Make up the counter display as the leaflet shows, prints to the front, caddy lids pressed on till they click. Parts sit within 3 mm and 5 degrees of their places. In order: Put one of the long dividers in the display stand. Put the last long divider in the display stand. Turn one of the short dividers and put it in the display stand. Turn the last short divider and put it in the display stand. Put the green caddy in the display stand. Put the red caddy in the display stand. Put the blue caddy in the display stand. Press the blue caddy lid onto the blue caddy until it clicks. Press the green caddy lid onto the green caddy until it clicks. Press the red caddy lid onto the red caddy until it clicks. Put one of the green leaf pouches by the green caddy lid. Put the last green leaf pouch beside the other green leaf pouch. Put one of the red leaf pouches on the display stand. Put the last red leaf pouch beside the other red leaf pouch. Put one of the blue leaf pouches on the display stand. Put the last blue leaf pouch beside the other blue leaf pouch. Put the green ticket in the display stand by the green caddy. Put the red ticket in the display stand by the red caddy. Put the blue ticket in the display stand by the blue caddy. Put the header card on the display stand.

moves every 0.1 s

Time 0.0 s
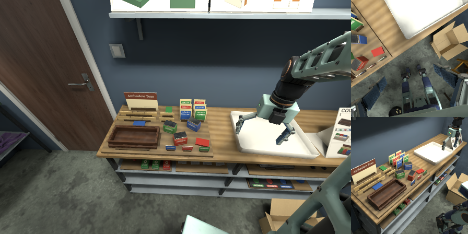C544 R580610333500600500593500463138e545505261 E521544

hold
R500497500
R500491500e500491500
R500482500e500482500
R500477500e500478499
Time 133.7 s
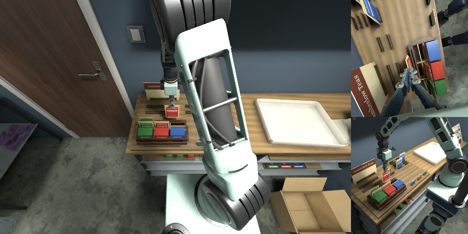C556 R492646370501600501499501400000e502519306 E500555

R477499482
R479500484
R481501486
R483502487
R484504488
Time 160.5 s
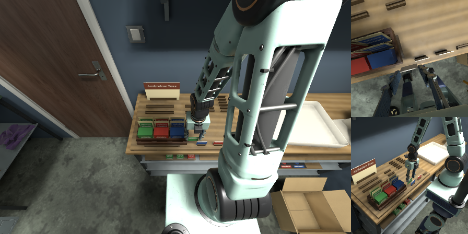C556 R519661328501600500600499499059e528508298 E500555

R446505499
R445505500e473506506
R446505499
R445505499
R445505499
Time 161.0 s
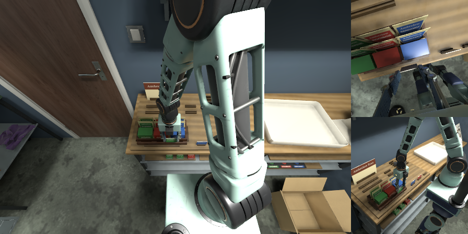C556 R489663328501600500600499499059e510512300 E500555

R445505500
R445504501
R446504502
R452505505
R460506508
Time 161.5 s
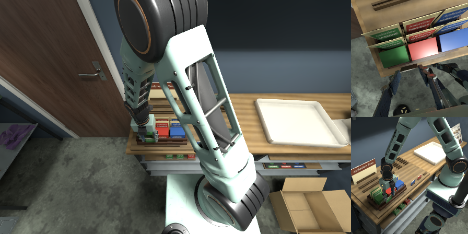C556 R461666330501600500600499499059e494519301 E500555

R473509508
R485511506
R493507503
R498502501
hold
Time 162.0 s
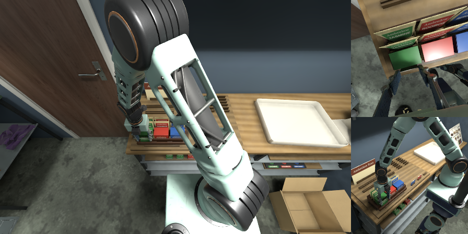C556 R454669332500600500600500499059e488524303 E500555

hold
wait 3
R500502502501500500500
R500504502
R500505501
R500505500
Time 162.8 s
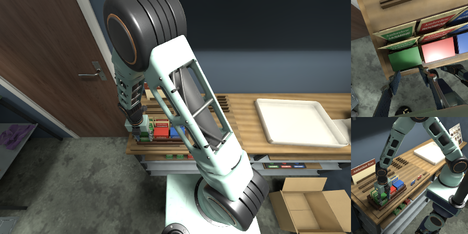C556 R455670332500600501600500499059e487525303 E500555

R500505500
R500505500
R500505499
R500505499
R500506500
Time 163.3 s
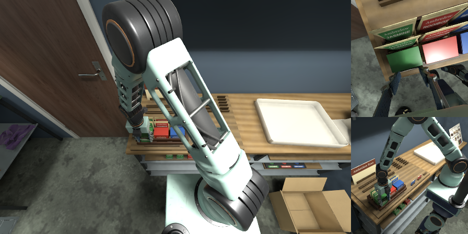C556 R455674332500600501600500499059e486526304 E500555

R500505500
hold
R500500500
hold
hold
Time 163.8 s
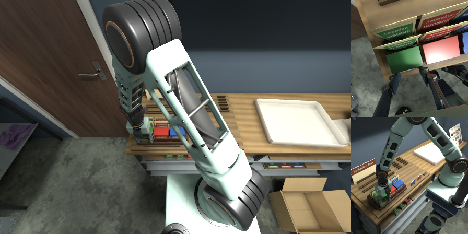C556 R455674332500600501600500499059e486527305 E500555

hold
hold
hold
R500500500500500500511
hold
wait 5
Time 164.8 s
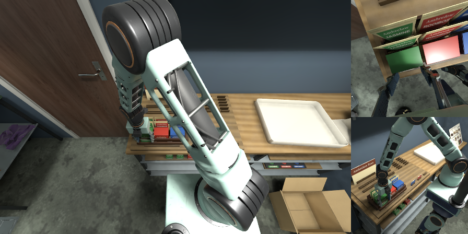C556 R455674332500600501600500499070e486527305 E500555

R503491498
R509483496
R523485492
R536492490
R545497492
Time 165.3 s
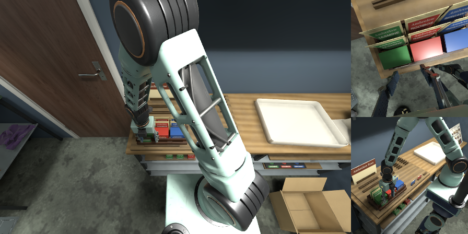C556 R464669329500600501600500499070e493520302 E500555

R551500496500500500503
R553501499499500499503
R555501501499500499500
R555500502
R557500501
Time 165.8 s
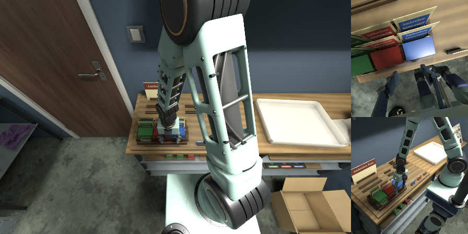C556 R493669328500600501600500499073e508516305 E500555

R557501501
R556501501
R555501501
R556501501
R556500501
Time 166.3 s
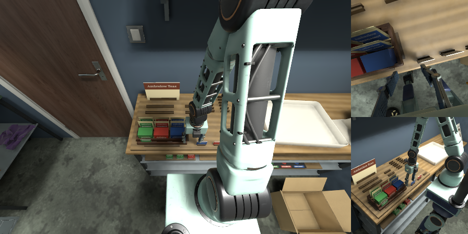C556 R524670328500600501600500499073e529514308 E500555

R555500502
R548501501
R541501501500500499503
R534501501
R530502501
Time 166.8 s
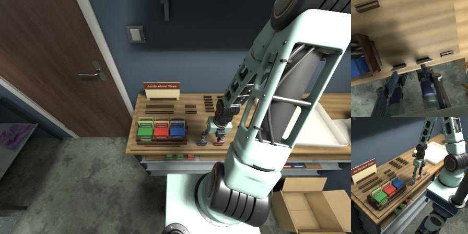C556 R549670329500600501600500500076e549515307 E500555

R526503500
R523503501
R520505501
R517507500
R510505501
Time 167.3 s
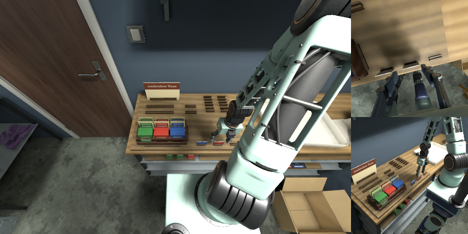C556 R561673329500600501600500500076e558518307 E500555

hold
R500500500
hold
R500501499500500500492
R500507499
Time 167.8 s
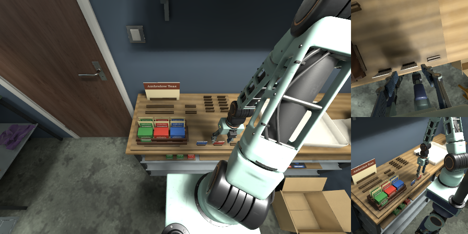C556 R562673329501600501600499499074e558518307 E500555

R500513500
R500510501
R500503500
R500499500500500500500
R500499500500500500482
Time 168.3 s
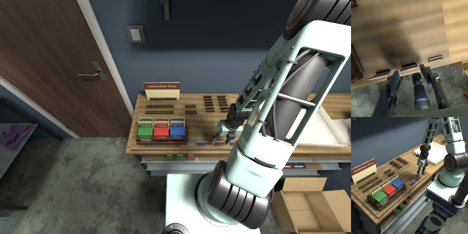C556 R562677329500600501600500500068e558521311 E500555

hold
hold
hold
hold
hold
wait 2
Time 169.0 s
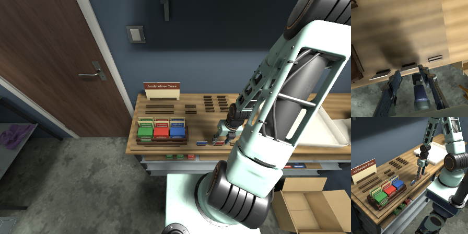C556 R562676329501600501600499500059e558521311 E500555

R500489500
R498478500
R490470499
R481469499
R470474500
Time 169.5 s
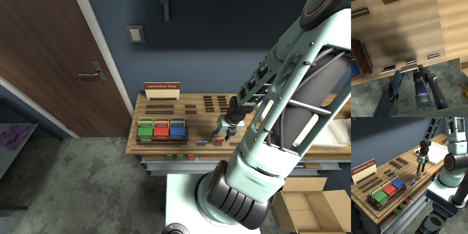C556 R558665329501600501600499500059e554512299 E500555

R461482499
R454490499
R451496498
R448501499
R448504498e476503509
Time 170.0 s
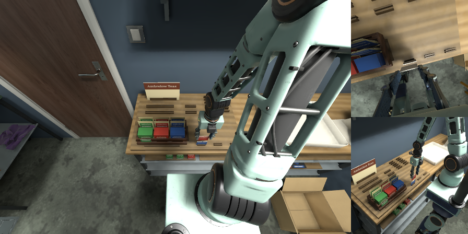C556 R533659329501600501600499499059e538508297 E500555

R447506498
R446507498
R446508499
R446508500
R445508500
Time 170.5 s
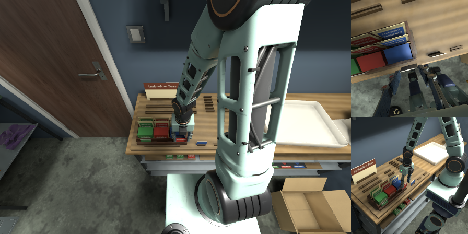C556 R503663328501600501600499499059e520511302 E500555

R447507502
R452507505
R460508508
R472510508
R484511505
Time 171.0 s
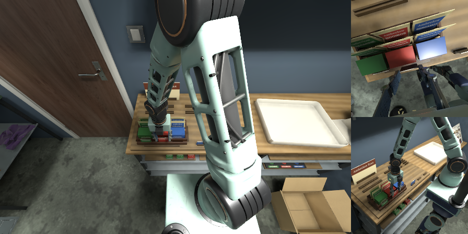C556 R480668331501600500600499500059e505517306 E500555

R493507503
hold
hold
R501500500
hold
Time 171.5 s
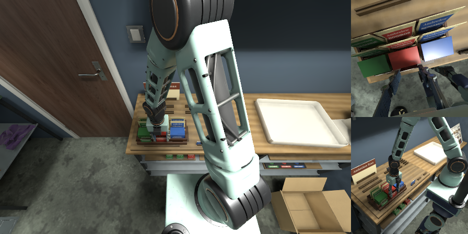C556 R478669332500600501600500499059e503519307 E500555

hold
R500501500
R500502502
R499504502501500501500
R499505501
R500505500
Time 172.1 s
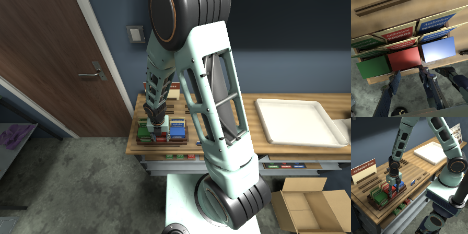C556 R478671332499600502600501499059e502520308 E500555

R500505500
R500505499
R500505499
R500505500
R500506500
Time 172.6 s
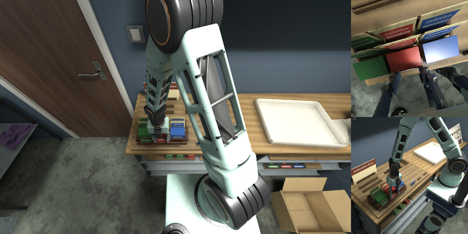C556 R478674332499600502600501499059e501522310 E500555

R500505500
hold
R500500500
hold
hold
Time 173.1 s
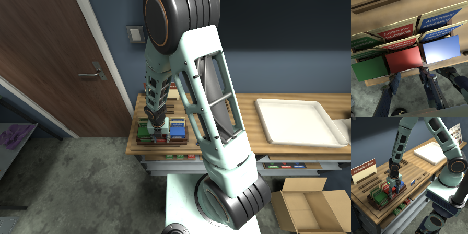C556 R478674332499600502600501499059e500522310 E500555

hold
hold
hold
R500500500500500500511
hold
hold
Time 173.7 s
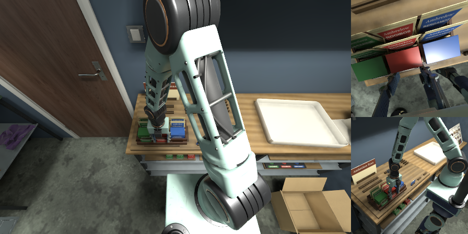C556 R478674332499600502600501500070e500522310 E500555

hold
hold
hold
hold
R504495497
R509491493
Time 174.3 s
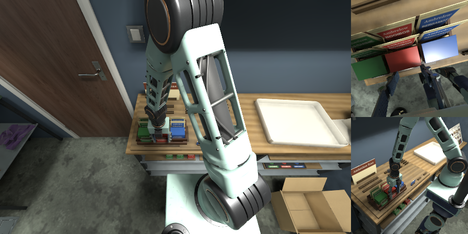C556 R479673331499600502600501500070e501522309 E500555

R517492488
R524495486500500500503
R532498489
R538499493499500500500
R544499499
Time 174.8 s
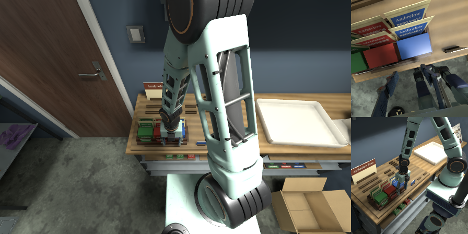C556 R495671326499600501600501500073e509517307 E500555

R548499502
R549499503
R547498505500500499500
R541499504
R535500504
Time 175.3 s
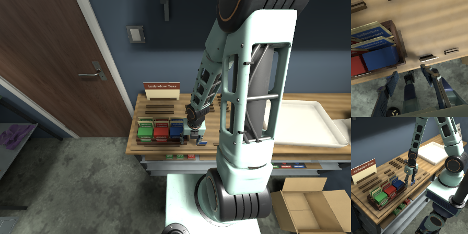C556 R518671327499600501600501500073e527515309 E500555

R529501503499500499500
R525501503499500499503
R523501502
R522502502
R519505503
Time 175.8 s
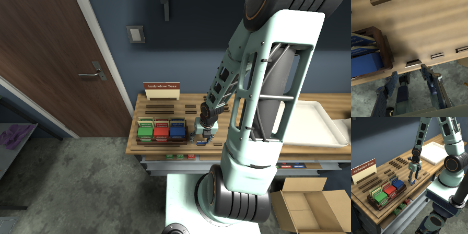C556 R533672329500600500600500500076e538516310 E500555

R516506503
R510504501
hold
hold
hold
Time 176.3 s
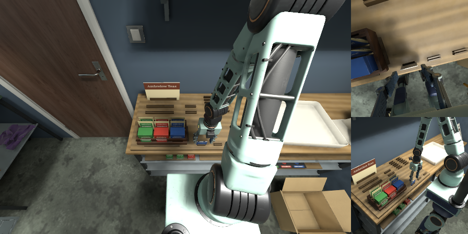C556 R537673329500600500600500500076e541517312 E500555

R500507500500500500492
R500513501
R499510501
hold
hold
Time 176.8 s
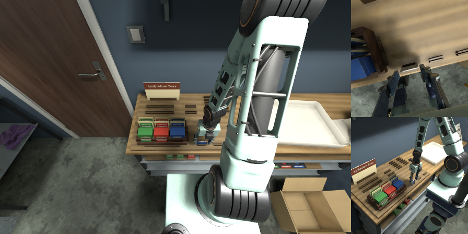C556 R537677329500600500600500500068e539520316 E500555

R501500500501500499482
hold
R499500500500500500500
hold
R500500500
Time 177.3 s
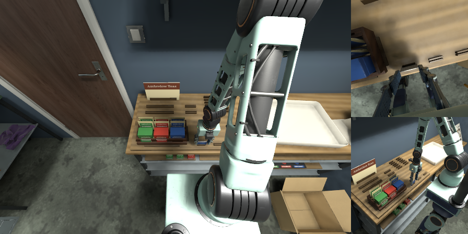C556 R537677329500600501600500500059e538520316 E500555

hold
hold
R500490500
R497481500
R489480499
R479484498
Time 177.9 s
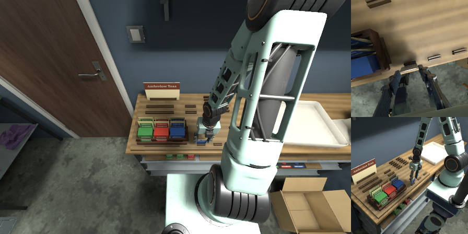C556 R534671329500600501600500500059e538515310 E500555

R469490498
R461494498
R455497499
R453499501
R457500504
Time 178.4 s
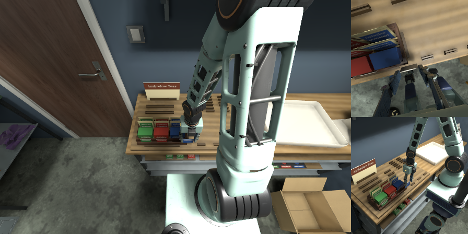C556 R513667329501600501600499500059e524513306 E500555

R463501507e486505505
R475505507e492507509
R486509506e491508510
R494507503e495506506
Re499502502
